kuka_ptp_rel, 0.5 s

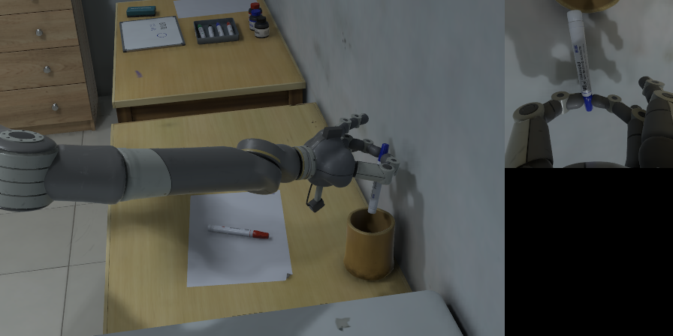R joints 58 86 71 85 -32 -9 -134, 908 -89 255, 92 32 -22, -33 94 3, 10, tips 0 -20 157, 30 95 176, 0 14 159, -30 95 177. Torso joints 764. Camera 519 -1202 956, 10 84 -53, 99 -15 -4

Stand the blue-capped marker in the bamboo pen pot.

PTP_REL {A1 0.45, A2 3.38, A3 2.82, A4 -1.56, A5 -2.49, A6 1.52, A7 -1.22}
GRIP(0.0)
